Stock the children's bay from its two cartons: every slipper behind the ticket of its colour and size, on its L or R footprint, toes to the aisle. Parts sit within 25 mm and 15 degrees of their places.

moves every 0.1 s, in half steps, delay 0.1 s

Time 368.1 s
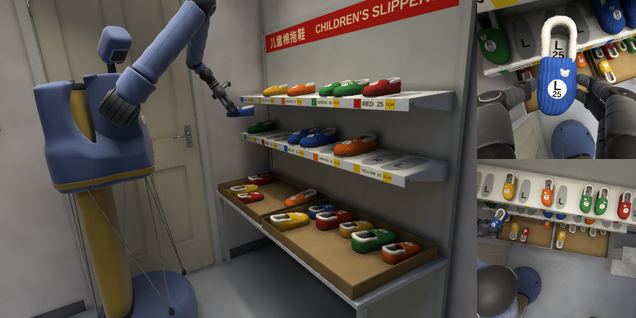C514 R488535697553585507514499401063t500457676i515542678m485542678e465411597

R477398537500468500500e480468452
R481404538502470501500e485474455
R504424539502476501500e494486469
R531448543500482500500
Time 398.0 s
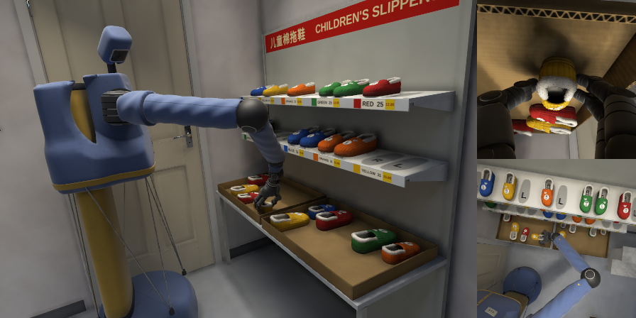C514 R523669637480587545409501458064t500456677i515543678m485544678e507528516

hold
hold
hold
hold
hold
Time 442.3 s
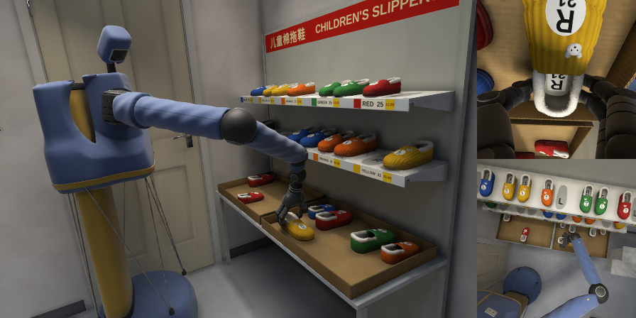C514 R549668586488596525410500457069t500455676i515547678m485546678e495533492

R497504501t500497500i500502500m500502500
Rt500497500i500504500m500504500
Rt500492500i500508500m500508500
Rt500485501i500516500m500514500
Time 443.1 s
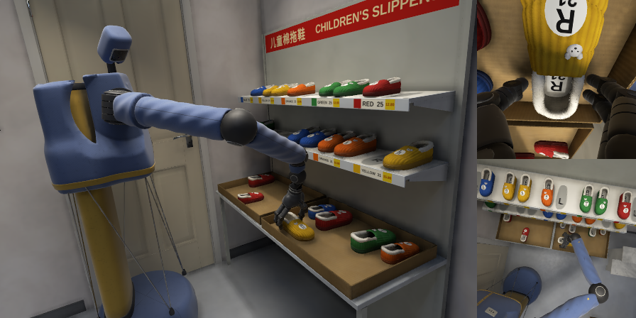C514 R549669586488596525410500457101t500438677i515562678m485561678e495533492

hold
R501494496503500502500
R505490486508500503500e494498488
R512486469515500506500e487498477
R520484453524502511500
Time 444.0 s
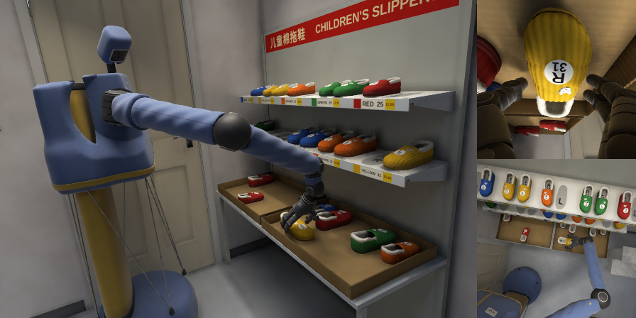C514 R556668570475582551409499457101t500438677i515562678m485561678e490537485

R516520463522502508500
R508516474514502505500
R505506486508502503500
R501500496
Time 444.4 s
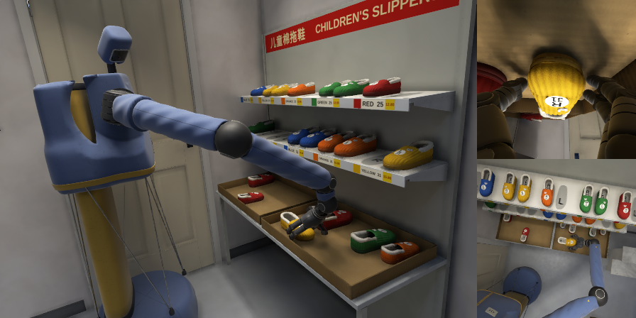C514 R559671564472574561409500458101t500438677i515562678m485561678e490542487

R498500499
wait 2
Rt500509500i500491500m500491500
Rt500513500i500488500m500488500
Ri500488500m500488500
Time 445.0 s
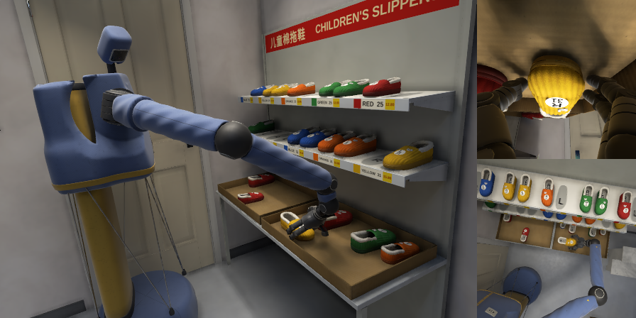C514 R559672563472574561409499459095t500442677i515561678m485557678e490542487

Ri500487500m500488500
Rt500492499i500487500m500500501
Ri500487500m500501500
Rt500493500i500488501
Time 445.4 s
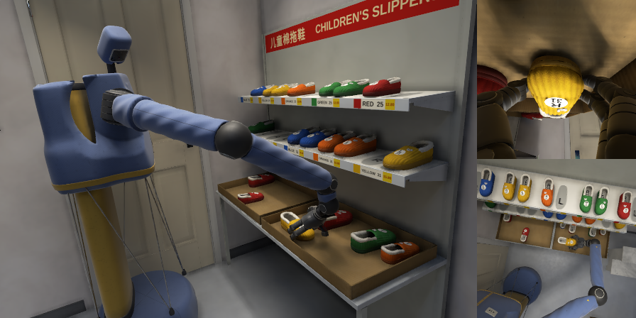C514 R559671563471574561409499459085t500444677i515551678m485552678e490542487

Ri500488500
Ri500488500
Rt500502500i500499500
Rt500509500i500496500m500495500
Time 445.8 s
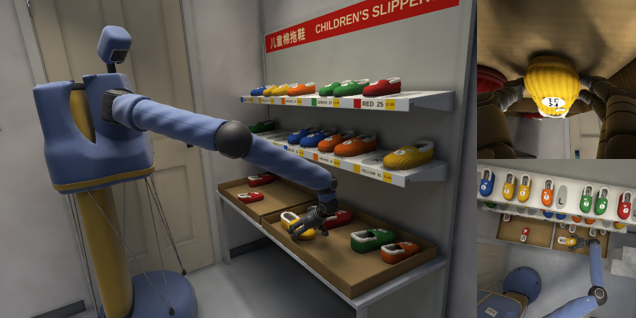C514 R559671563471574561409499459088t500439677i515545678m485553678e490542487

Rt500517499i500491498m500489499
Rt500521499i500486498m500485499
Rt500517499i500484498
R497494501t500519498i500481497m500485498
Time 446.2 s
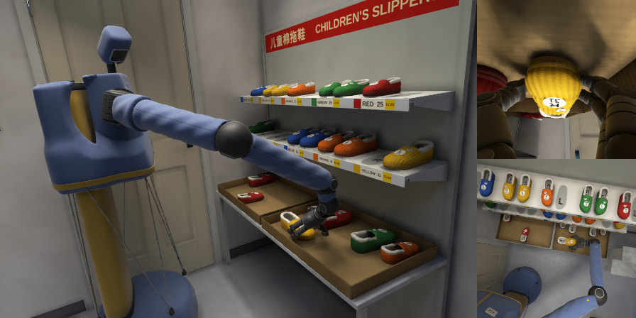C514 R559671563471574561409499459079t500446677i515546678m485549678e490542487

R496482502
R498460503
R497436501
R497424501
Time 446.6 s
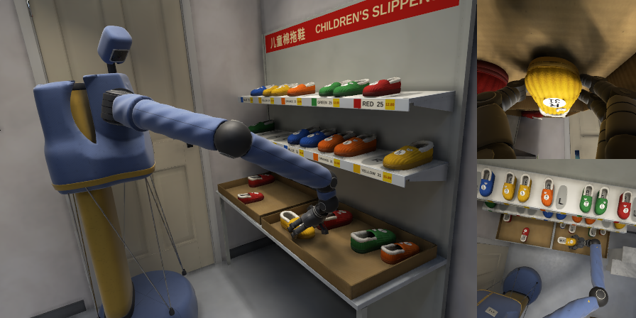C514 R559666563472574561409500459079t500446677i515546678m485549678e489538483

R499420502
R498434503
R499452502502498501500
R497472501
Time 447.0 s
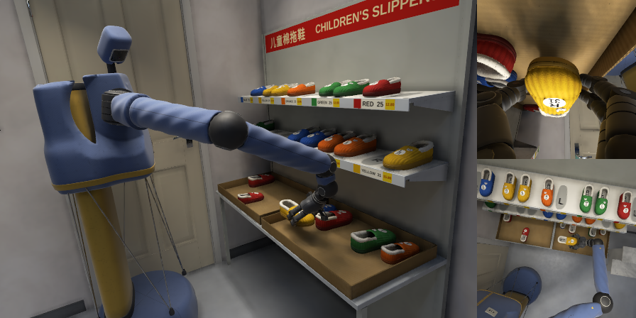C514 R559652563473575561409500459079t500446677i515546678m485549678e487531479

R498484503
R496494502
hold
hold
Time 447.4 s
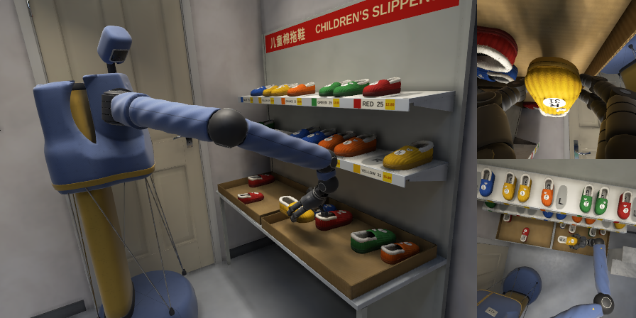C514 R559649563472574561409500458079t500446677i515546678m485549678e487531479

hold
hold
R496496502
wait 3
R499486494500506500500
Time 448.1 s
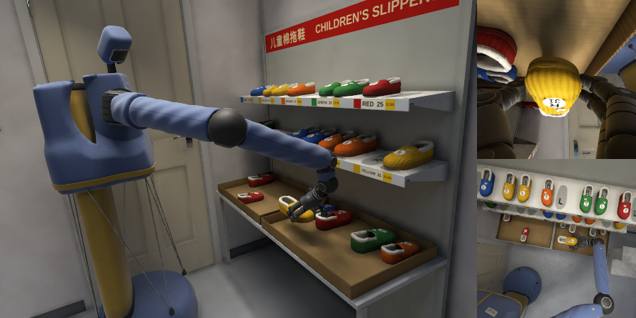C514 R559649563472574561409500458079t500446677i515546678m485549678e487531479

R499474484500514500500
R500456471500524500500
R503442461500530500500e445486435
R505432455501536498500e437478425
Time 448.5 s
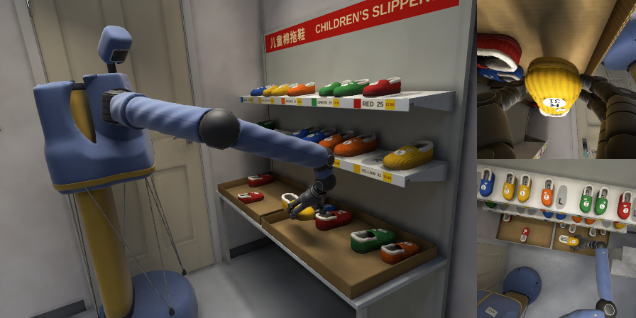C514 R559642557482574564404499473079t500446677i515546678m485549678e477528467

R503430456501538498500e432482426
R503430453502538501500
R505430455502538501500
R505430455501538498500
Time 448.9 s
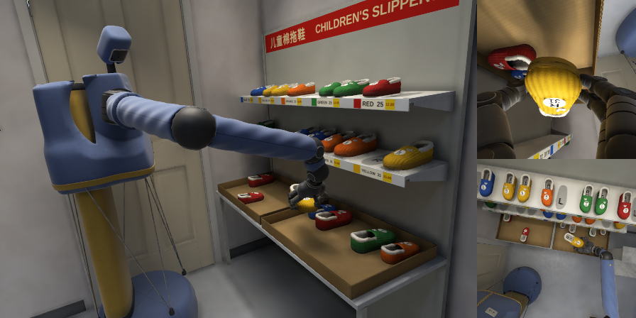C514 R561627548501574567400499501079t500446677i515546678m485549678e461524452

R503428456501538498500
R503428456502538501500
R505430455502538501500
R506430456501538498500
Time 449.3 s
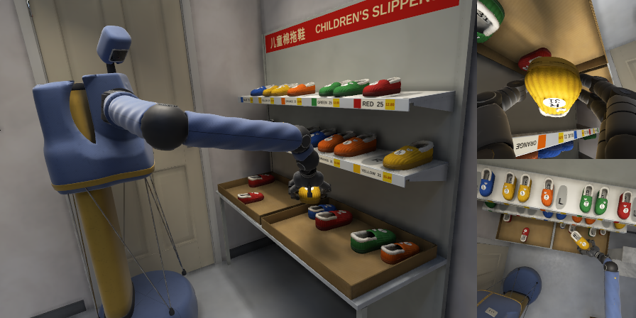C514 R563612537520574564405499530079t500446677i515546678m485549678e446520441

R505430455501538498500
R503430456500538500500
R505430457500538500500
R505430457500538500500
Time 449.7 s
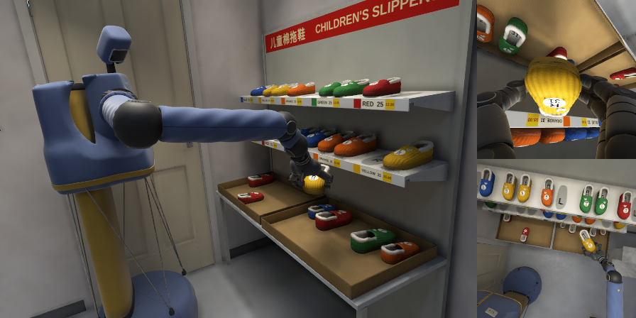C514 R565598527538574556417499556079t500446677i515546678m485549678e433516434

R505430457500538500500
R505432457500536500500
R505430457500536500500
R506430460500538500500
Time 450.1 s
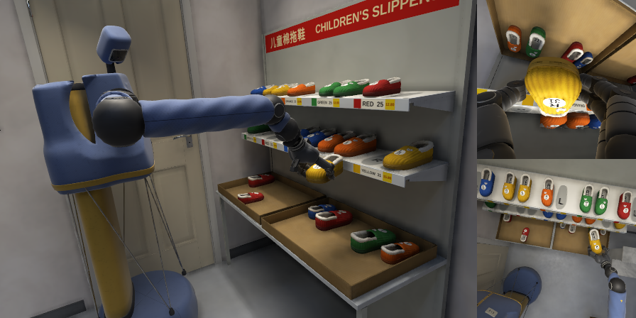C514 R567584517551574543436499577079t500446677i515546678m485549678e425513431

R509432462498536499500
R523444474498530499500
R539460493500524500500
R566478517500514500500
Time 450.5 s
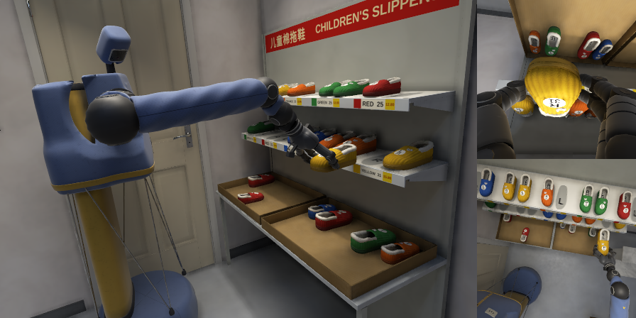C514 R572572511560574530456499590079t500446677i515546678m485549678e426512431

R585494535498506499500
R595502546
R597502550
R595502549
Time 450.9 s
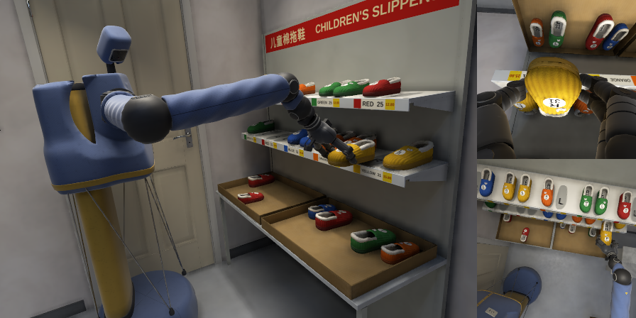C514 R592572519560574529458499591079t500446677i515546678m485549678e446515441

R595504549
R595504549e589490561
R595504549e584484565
R585504542
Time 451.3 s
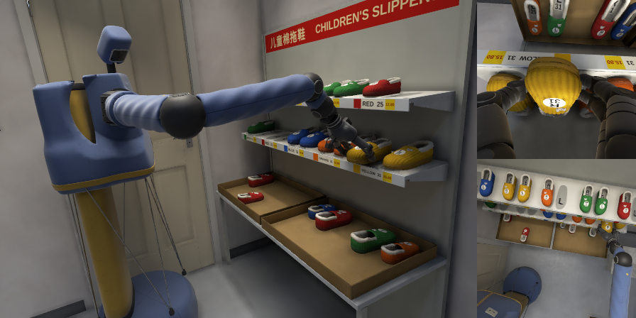C514 R614574529560574529458499591079t500446677i515546678m485549678e465514454

R565512535
R538514522
R521512512
R507506505
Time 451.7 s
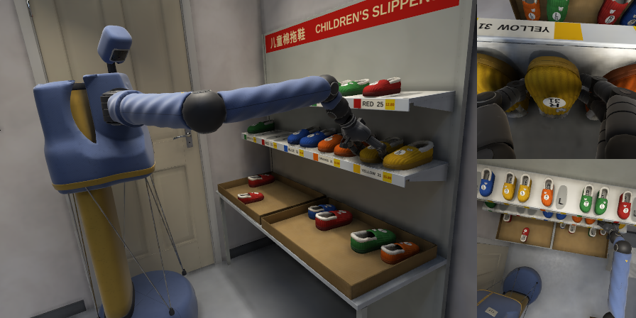C514 R624577534561574529458499591079t500445677i515546678m485548678e473515461

hold
hold
Rt500510500i500491500m500493500
Rt500501500i500500501m500500501
Rt500499500i500502500m500502500
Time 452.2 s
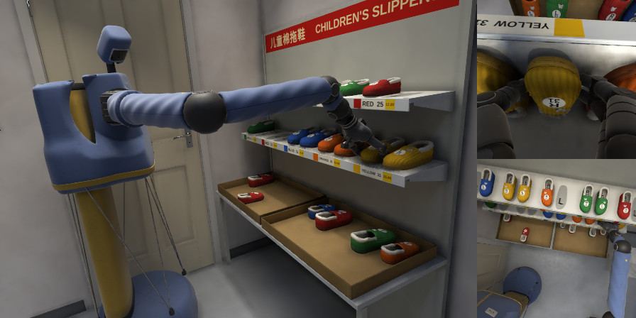C514 R624577534561574529458498591080t500444677i515546678m485549678e473516462

R498504503t500498500i500503500m500503500
Rt500498500i500503500
Rm500502500
R488502499i500504501
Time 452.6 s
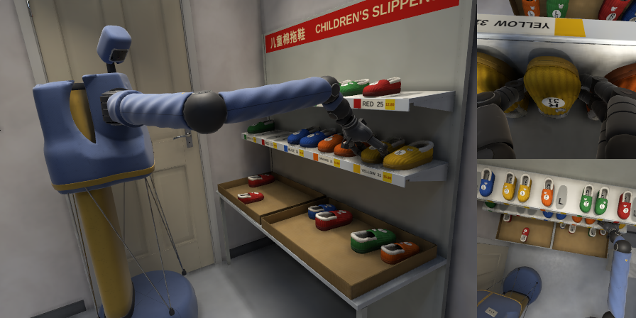C514 R625577534561574529459498591085t500441677i515546677m485551678e474516462

R476500493
R452498482i500505501
R427494469i500504500
R409492459t500503500
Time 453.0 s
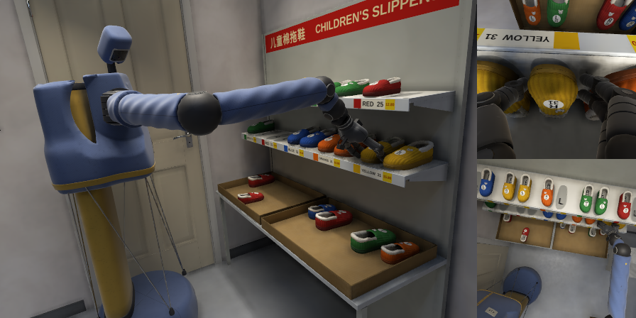C514 R616577530561574528459499591087t500441677i515551678m485552678e466516455

R403490457m500501500
R416502459i500503500m500502500
R438524462498500503500
R465554466498500506500i500502500
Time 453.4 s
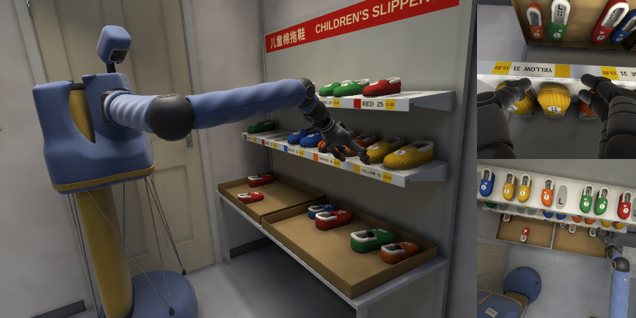C514 R599578521561574527459500591087t500444677i515553678m485553678e452516444

R490578469498500506500e493510495
R507594468497500508500e512512508
R515594471495502507500e523518516
R520596475495502507500e533520523
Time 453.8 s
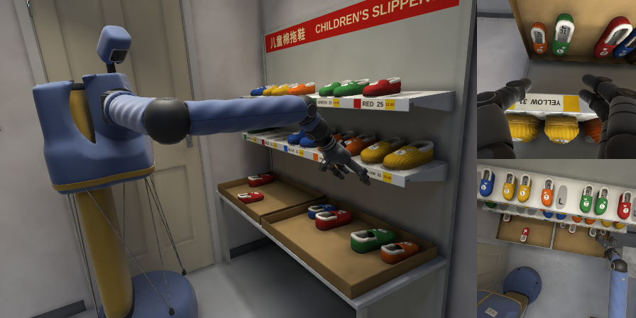C514 R600598514557578525460500592087t500444677i515554678m485553678e453518445

R529592479497502505500e538528529
R540588484497502505500e547534537
R546590486495502507500e559532548
R553586490495502507500
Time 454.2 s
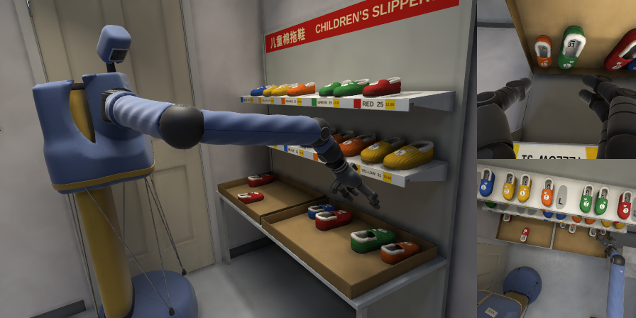C514 R609619510553581523460499592087t500444677i515554678m485553678e462524452

R558580494495502504500
R559580495495502504500
R561578496495504504500
R562576499495504507500
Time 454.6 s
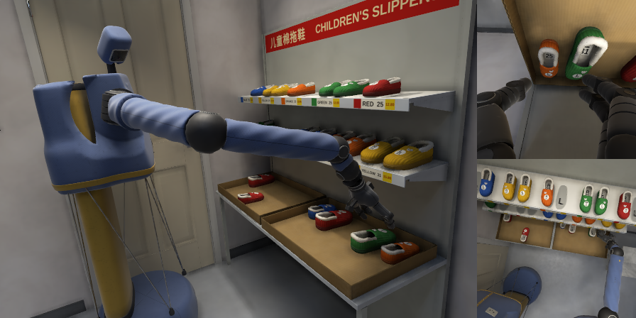C514 R622638508550584521462500592087t500444677i515554678m485553678e476532466

R560572498497502505500
R550558498496502502500
R534540499496502502500
R519518501
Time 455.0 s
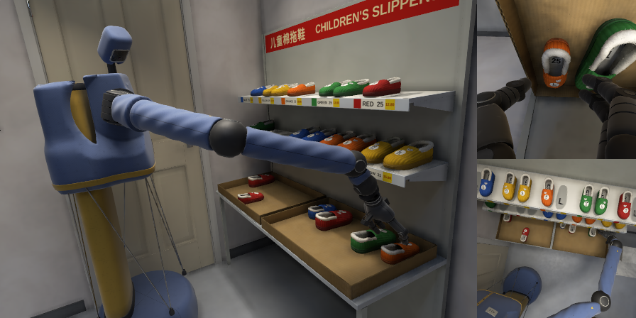C514 R633652507546587519462500593087t500444677i515554678m485553678e488540483

hold
hold
hold
hold
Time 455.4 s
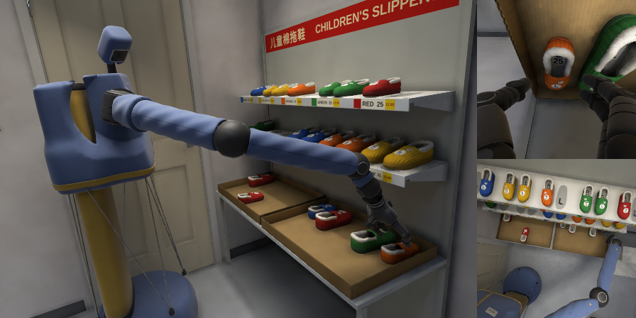C514 R634653507547587518463500593087t500444677i515554678m485553678e489540485

Rt500505500i500495500m500495500
hold
Rt500505500i500495500m500495500
Rt500505500i500495500m500495500
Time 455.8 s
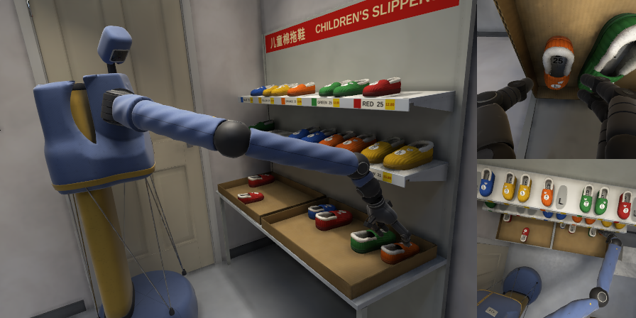C514 R634653508547587518463501593078t500449677i515550678m485549678e489540485

Rt500505500i500495500m500495500
Rt500501500i500499500m500499500
Rt500507499i500494500m500494500
Rt500503500i500498500m500498500
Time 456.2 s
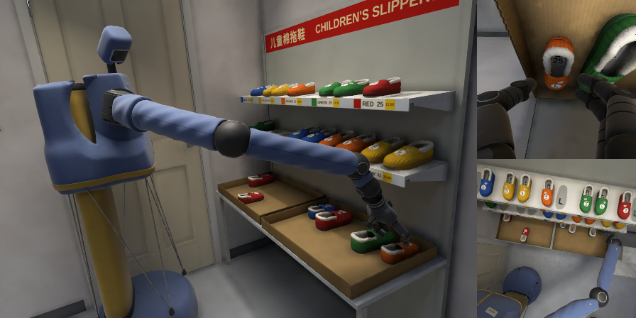C514 R634653508547587518463501593070t500453677i515546678m485545678e489540485

R497504501t500508499i500494499m500494499
R497518501t500498500i500501500m500501500
R496538502
R496558502e518538544
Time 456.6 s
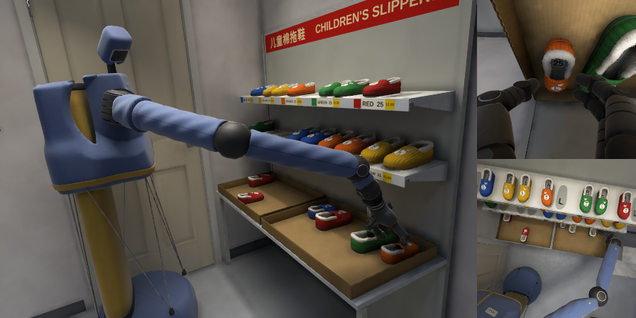C514 R634658508546587518462500593065t500456676i515544678m485543678e490543487

R497558501
R496544502
R494526501
hold
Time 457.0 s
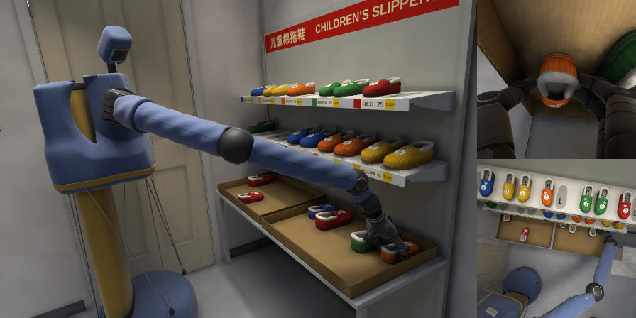C514 R634669507547587518463500593068t500454676i515544678m485544678e492549492

hold
hold
hold
Rt500508500i500492500m500492500
R497496501t500512500i500488500m500488500
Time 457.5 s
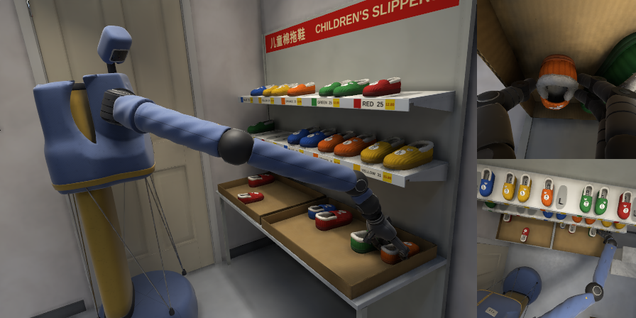C514 R634669508547587518463501593065t500455676i515543678m485543678e491549492

Rt500512500i500488500m500488500
Rt500500501i500501500m500499500
Rt500507499i500496499m500495499
Rt500514496i500491497m500490497
Rt500519495i500486497m500486497
hold
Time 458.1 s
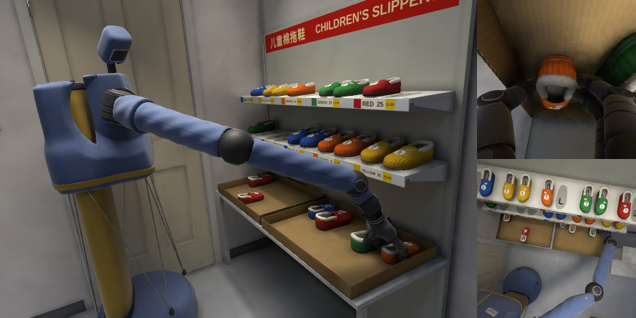C514 R634669508547587518463501593055t500461676i515538678m485538678e492549492

R496488502t500518495i500485497m500484496
R496476502
R497458501
R498438499
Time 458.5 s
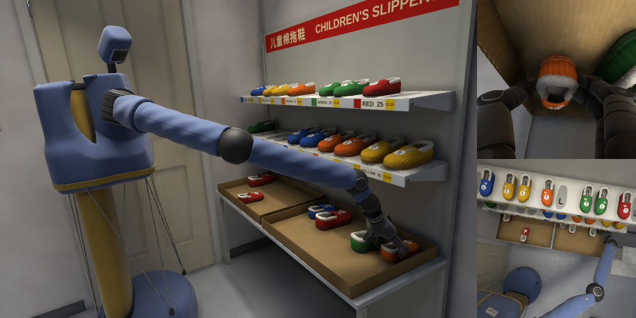C514 R634665508547586518463501593054t500461676i515538678m485538678e491546490

R497424501
R498420503
R499430502
R499450502
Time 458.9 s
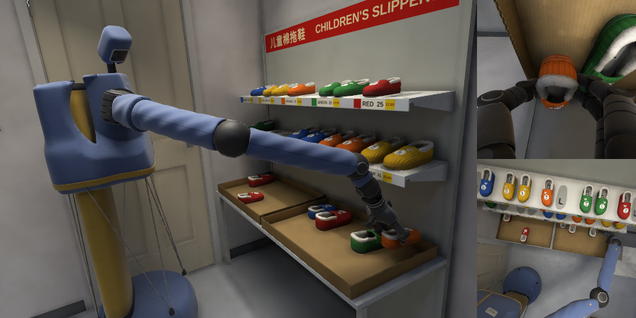C514 R634650508547586518463501593054t500461676i515538678m485538678e489538484

R499470502
R497486501
hold
R497494501
hold
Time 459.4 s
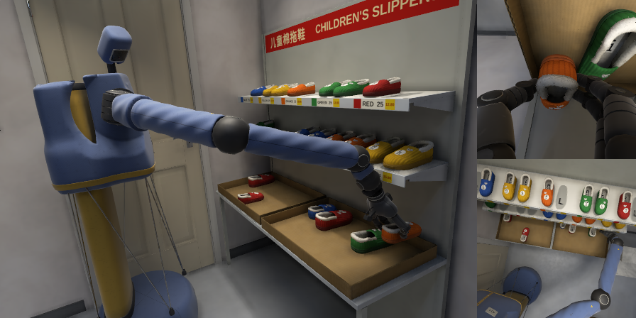C514 R634646508547587518463501593054t500461676i515538678m485538678e489537483

hold
hold
R497494501
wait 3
R487494508500496500500
R476494517500488500500
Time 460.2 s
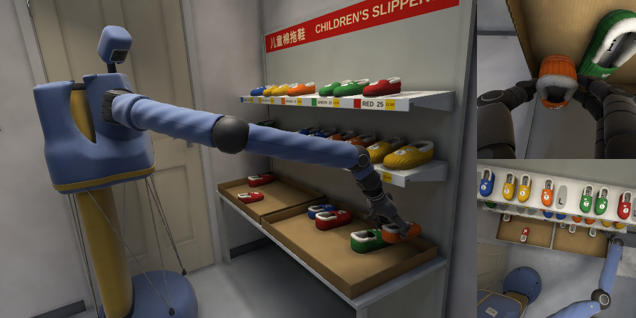C514 R633646508546587519462501592054t500461676i515538678m485538678e488536482

R462494527500478500500
R448496537500470500500
R440496541502464501500e486490481
R438496545502462501500
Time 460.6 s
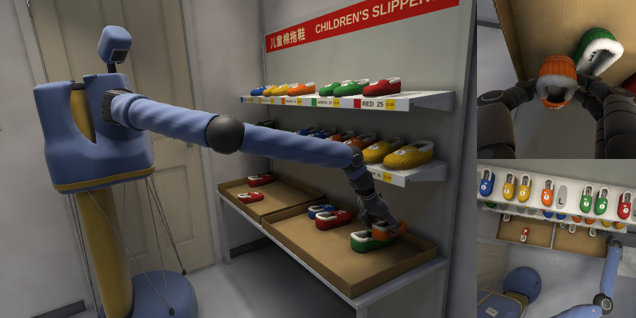C514 R623646515542587528444501583054t500461676i515538678m485538678e484534476

R437496546502460501500
R434498547502460501500
R435496545502460501500
R437496546502460501500
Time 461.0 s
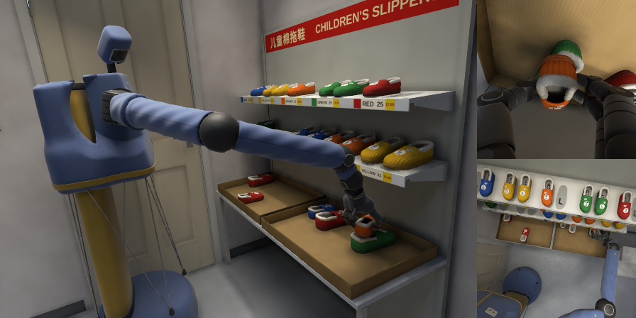C514 R610646525532587538422501563054t500461676i515538678m485538678e480531471

R438496547502460501500
R437496546502462501500
R437496546502462501500
R438496545502460501500
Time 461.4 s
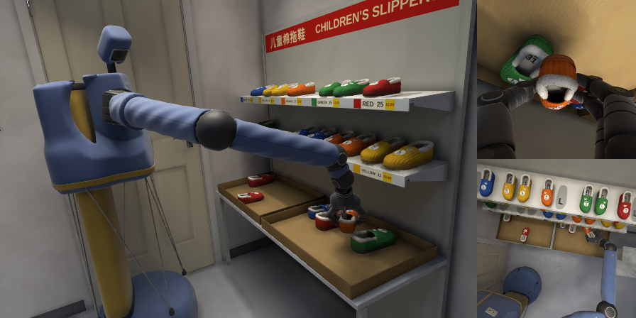C514 R596646535520586546408501538054t500461676i515538678m485538678e479529469

R438496547501460503500e515486517
R437496549501460503500
R437496549500460500500
R437496549500460500500
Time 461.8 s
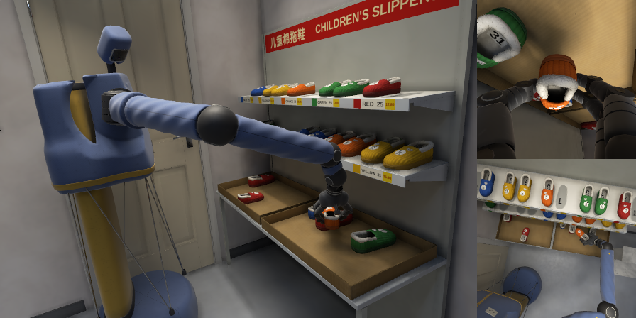C514 R583646546506587550400501509054t500461676i515538678m485538678e480526470

R438496547501462503500
R438496547501462503500
R438496547502460501500
R438498547500462500500
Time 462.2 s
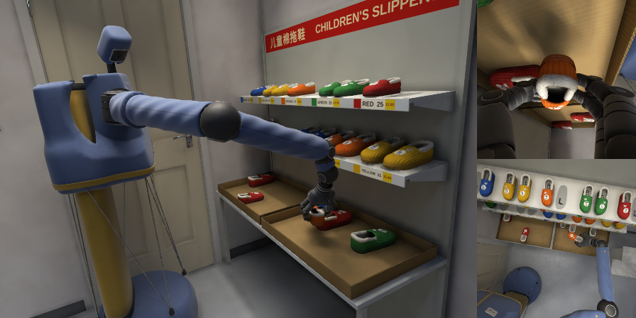C514 R569646556491586549402501481054t500461676i515538678m485538678e483524473

R445502545499466502500
R452514538501470503500
R465546527502478501500
R478574514500486500500e524532539
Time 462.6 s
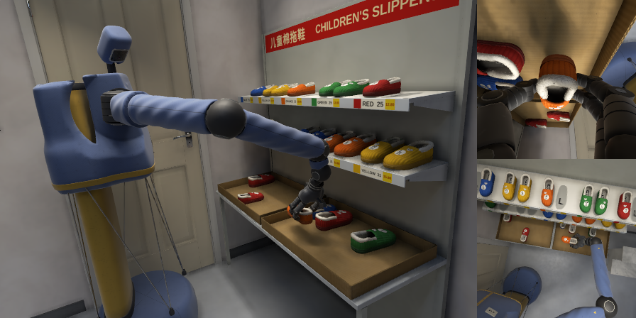C514 R559651564480586546408501460054t500461676i515538678m485538678e487525478

R489580505e523536538
R496568502
R496550499
R497528501
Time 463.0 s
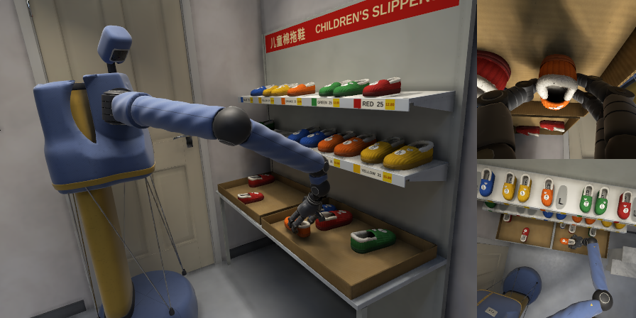C514 R558667564478586546410500457054t500461676i515538678m485538678e490532484

R500510500
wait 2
R497496501
Rt500514497i500489498m500488498
Rt500505499i500496499m500496499
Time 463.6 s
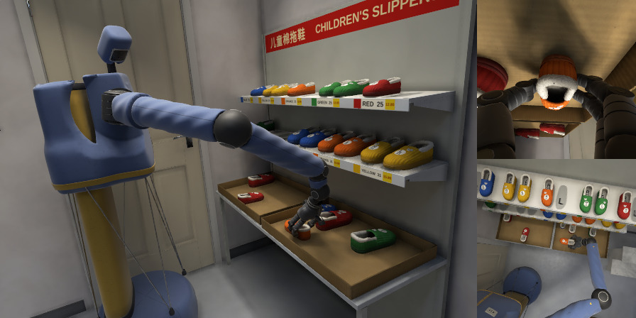C514 R558669564479586546409500458054t500461676i515538678m485538678e490533484

Rt500499500i500501500m500501500
Rt500498500i500502500m500502500
Rt500497500i500503500m500503500
Rt500496500i500504500m500504500
